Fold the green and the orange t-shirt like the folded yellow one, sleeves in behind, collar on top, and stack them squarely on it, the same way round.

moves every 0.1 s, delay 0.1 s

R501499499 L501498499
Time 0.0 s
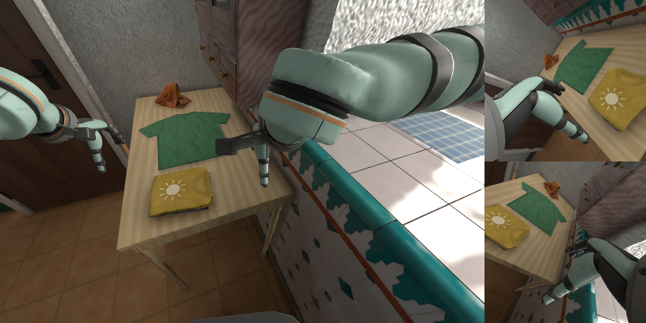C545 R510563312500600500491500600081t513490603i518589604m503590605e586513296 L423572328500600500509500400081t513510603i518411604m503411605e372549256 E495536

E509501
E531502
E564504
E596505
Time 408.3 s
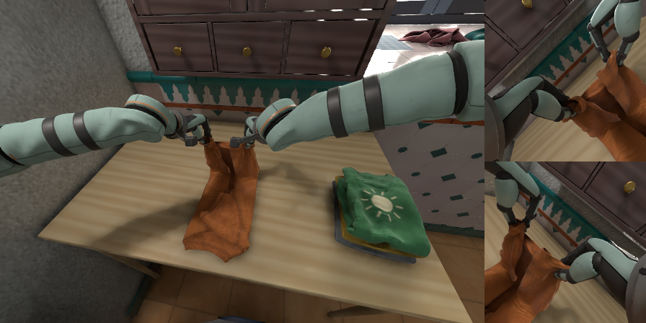C546 R500584347477595520491478597001t513529605i518542605m502543606e572515283 L471584351518597517469522408000t514471605i518457606m505458605e389545289 E510533

Re495495500 Le504489497
Re495497500 Le504491497
R501499498e495497499 Le505492497
Re494496499 L501498499e505490497
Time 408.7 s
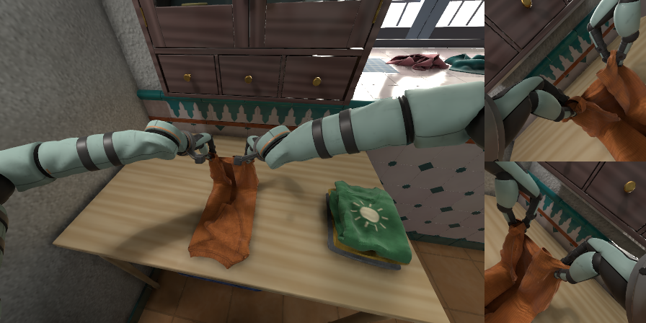C543 R502596354477595520491478597001t513529605i518542605m502543606e571525289 L473596358518597517469522408000t514471605i518457606m505458605e391552294 E510533

Re495497498 Le505491497
Re495498498 Le505492497
R501498498e495497498 Le505491497
Re495498498 Le505492497
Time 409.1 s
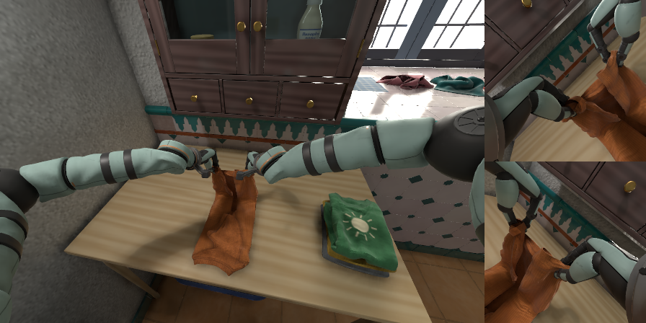C541 R503607360477595520491478597001t513529605i518542605m502543606e570534293 L474607364519597517468522408000t514471605i518457606m505458605e394559298 E510533

Re494498498 L501498498e505492497
Re494498497 L500497499e505492497
Re494498497 Le506492497
R501497499e494498497 Le506492497
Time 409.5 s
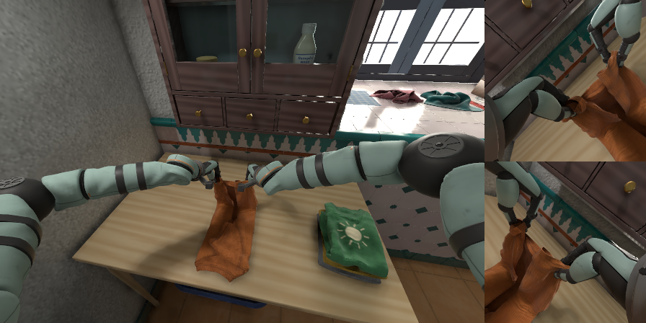C539 R504616364477595520491478597001t513529605i518542605m502543606e569540296 L475616368519597517468522408000t514471605i518457606m505458605e397564301 E510533

Re494498497 L501498498e506493497
Re495499498 L501498498e505495498
Re496500498 Le504496499
Re497500499 Le503497499
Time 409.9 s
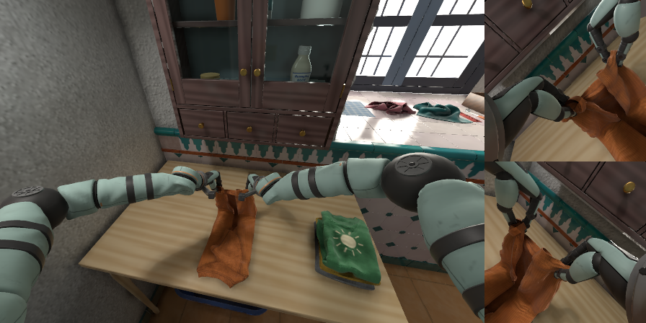C537 R504625368477595520491478597001t513529605i518542605m502543606e567548299 L475625372518597517468522408000t514471605i518457606m505458605e399570303 E510533

Re498499499 Le503497499
R501497498
Re498500499 Le502498500
hold
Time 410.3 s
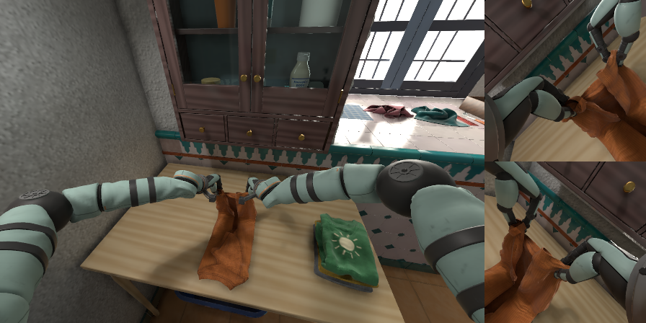C537 R505628369477595520491478597001t513529605i518542605m502543606e567551299 L476628373518597517468522408000t514471605i518457606m505458605e400571304 E510533

L501496499
hold
hold
hold
R501497498 L500497497
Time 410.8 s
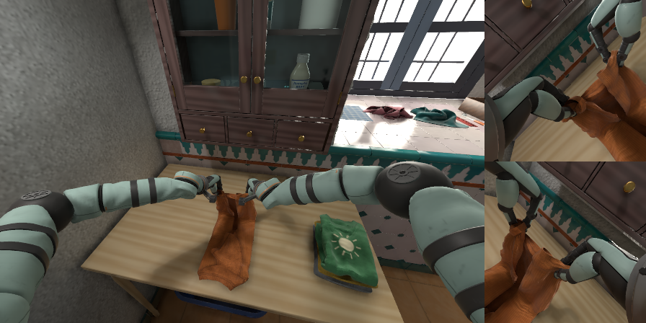C537 R505628369477595520491478597001t513529605i518542605m502543606e567551299 L476628374518597517468522408000t514471605i518457606m505458605e401572304 E510533

R500497491501499500500 L499497491501499500500
R499498484502498501500 L499498484502497501500
R498498479502498501500 L499498479502496501500
R498498477501498501500 L498498477503496502500
